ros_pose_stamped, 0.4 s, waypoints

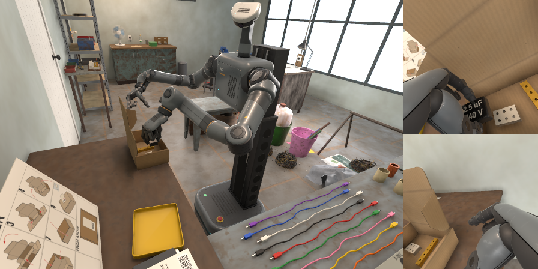R 553 -251 150, -11 76 -64, 99 13 -1, 69, tips 16 -13 122, 29 101 125, 6 43 75, -13 40 67. L 543 79 116, 0 -1 -100, -96 -28 0, 17, tips 15 -22 123, 25 -68 124, 6 -45 64, -14 -43 56. Base. Camera 687 891 614, -38 -78 -49, -91 41 4
right_pose: {position: {x: 0.5534, y: -0.2508, z: 0.1500}, orientation: {x: -0.597, y: -0.682, z: -0.276, w: 0.320}}
right_gripper: {position: 0.0691}
right_thumb: {thumb_x: 0.0165, thumb_y: -0.0132, thumb_z: 0.1217}
right_index: {index_x: 0.0286, index_y: 0.1014, index_z: 0.1250}
right_middle: {middle_x: 0.0056, middle_y: 0.0434, middle_z: 0.0751}
right_ring: {ring_x: -0.0131, ring_y: 0.0403, ring_z: 0.0672}
left_pose: {position: {x: 0.5434, y: 0.0790, z: 0.1156}, orientation: {x: 0.801, y: -0.598, z: 0.003, w: 0.002}}
left_gripper: {position: 0.0174}
left_thumb: {thumb_x: 0.0154, thumb_y: -0.0223, thumb_z: 0.1234}
left_index: {index_x: 0.0254, index_y: -0.0677, index_z: 0.1245}
left_middle: {middle_x: 0.0056, middle_y: -0.0446, middle_z: 0.0638}
left_ring: {ring_x: -0.0135, ring_y: -0.0426, ring_z: 0.0563}
base: {forward: 0.0000, left: 0.0000, turn_left: 0.000}

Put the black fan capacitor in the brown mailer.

right_pose: {position: {x: 0.5533, y: -0.2508, z: 0.1501}, orientation: {x: -0.597, y: -0.682, z: -0.276, w: 0.320}}
right_thumb: {thumb_x: 0.0166, thumb_y: -0.0133, thumb_z: 0.1218}
right_index: {index_x: 0.0292, index_y: 0.1055, index_z: 0.1233}
right_middle: {middle_x: 0.0056, middle_y: 0.0433, middle_z: 0.0751}
right_ring: {ring_x: -0.0133, ring_y: 0.0402, ring_z: 0.0666}
left_pose: {position: {x: 0.5599, y: -0.0446, z: 0.1085}, orientation: {x: 0.812, y: -0.583, z: 0.000, w: 0.005}}
left_gripper: {position: 0.0025}
left_thumb: {thumb_x: 0.0199, thumb_y: -0.0432, thumb_z: 0.1183}
left_index: {index_x: 0.0240, index_y: -0.0504, index_z: 0.1187}
left_middle: {middle_x: 0.0056, middle_y: -0.0447, middle_z: 0.0638}
left_ring: {ring_x: -0.0134, ring_y: -0.0426, ring_z: 0.0562}
